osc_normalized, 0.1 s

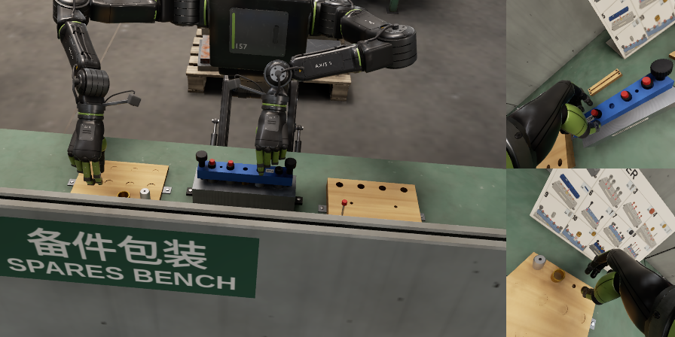R 565 -350 898, 0 0 -100, 100 1 0, 25, tips 15 27 125, 24 67 125, 6 67 125, -10 40 66, -22 39 59. L 505 46 925, 0 -2 -100, -100 0 0, 21, tips 15 -22 124, 15 -72 126, 7 -43 74, -10 -40 66, -21 -39 59. Base. Camera 1545 74 1869, -73 -3 -68, -8 100 4

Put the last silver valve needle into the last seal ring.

[0.000, 0.000, 0.000, 0.000, 0.000, 0.000, 0.47, 0.000, 0.000, 0.000, 0.000, 0.000, 0.000, 0.000, 0.000, 0.000, 0.000, 0.000, 0.000, 0.000, 0.000, 0.000, 0.000, 0.006, 0.018, 0.000, 0.000, 0.000, 0.56, 0.000, 0.000, 0.000, 0.000, 0.000, 0.000, 0.000, 0.000, 0.000, 0.000, 0.000, 0.000, 0.000, 0.000, 0.000, 0.000, 0.000, 0.000]
